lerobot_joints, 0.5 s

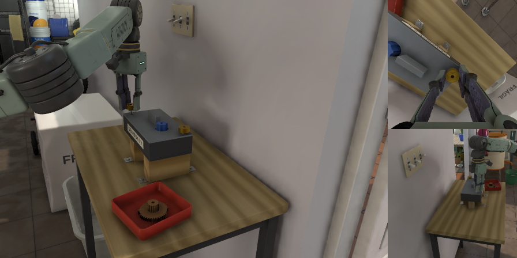R joints 58 106 -74 94 -72 104 -162, 722 -69 933, 0 0 -100, -39 92 0, 27. Torso joints 555. Camera 263 -825 1214, 63 67 -38, 74 -67 3
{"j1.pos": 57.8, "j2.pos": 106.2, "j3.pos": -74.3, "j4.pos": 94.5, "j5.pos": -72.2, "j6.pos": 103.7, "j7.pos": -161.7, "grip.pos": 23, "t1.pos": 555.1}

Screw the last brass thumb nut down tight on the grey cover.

{"j1.pos": 57.9, "j2.pos": 105.3, "j3.pos": -75.0, "j4.pos": 95.3, "j5.pos": -72.9, "j6.pos": 102.9, "j7.pos": -161.4, "grip.pos": 18, "t1.pos": 555.0}
